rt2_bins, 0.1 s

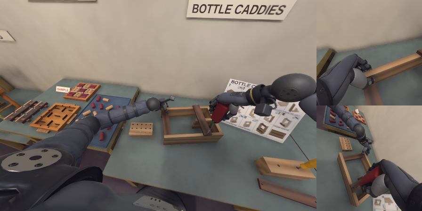R 483 -123 287, 0 -1 -100, 49 87 -1, 36, tips 15 21 124, 21 73 125, 3 71 125, -13 69 121, -27 68 109. L 606 134 86, 17 -39 -90, -92 -40 0, 14, tips 16 -30 124, 21 -58 125, 4 -59 124, -12 -59 121, -28 -58 109. Base. Head 20 47. Camera 125 27 651, 64 23 -73, 34 -94 0

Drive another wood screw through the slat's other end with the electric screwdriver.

0 128 128 128 128 128 128 199 128 128 128 128 128 128 128 128 128 128 128 128 128 128 128 128 128 128 128 128 128 255 128 128 128 128 128 128 128 128 128 128 128 128 128 128 128 128 128 128 128 128
